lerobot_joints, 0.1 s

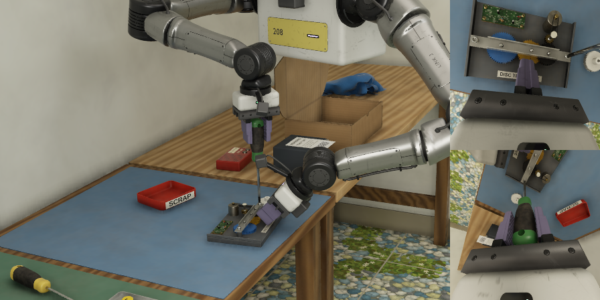R joints 89 -4 -105 101 -92 78 -141, 355 126 199, -2 -4 -100, 91 -41 0, 33. L joints 18 56 -58 114 -123 31 -17, 396 192 34, 35 -62 -70, -88 -48 0, 0. Torso joints 390. Base. Camera 1454 1329 707, -61 -73 -31, -76 65 -5
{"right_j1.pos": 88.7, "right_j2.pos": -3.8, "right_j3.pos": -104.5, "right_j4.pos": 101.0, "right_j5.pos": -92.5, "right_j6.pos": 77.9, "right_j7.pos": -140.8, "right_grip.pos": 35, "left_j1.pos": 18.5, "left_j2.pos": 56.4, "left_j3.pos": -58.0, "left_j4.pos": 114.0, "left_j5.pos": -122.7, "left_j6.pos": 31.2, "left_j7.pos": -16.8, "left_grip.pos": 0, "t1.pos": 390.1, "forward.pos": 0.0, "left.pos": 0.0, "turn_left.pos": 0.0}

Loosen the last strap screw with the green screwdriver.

{"right_j1.pos": 88.3, "right_j2.pos": -3.2, "right_j3.pos": -103.7, "right_j4.pos": 101.2, "right_j5.pos": -92.2, "right_j6.pos": 78.1, "right_j7.pos": -119.2, "right_grip.pos": 0, "left_j1.pos": 18.2, "left_j2.pos": 56.0, "left_j3.pos": -58.2, "left_j4.pos": 113.5, "left_j5.pos": -123.1, "left_j6.pos": 31.3, "left_j7.pos": -16.7, "left_grip.pos": 0, "t1.pos": 389.8, "forward.pos": -0.1, "left.pos": 0.0, "turn_left.pos": 0.0}
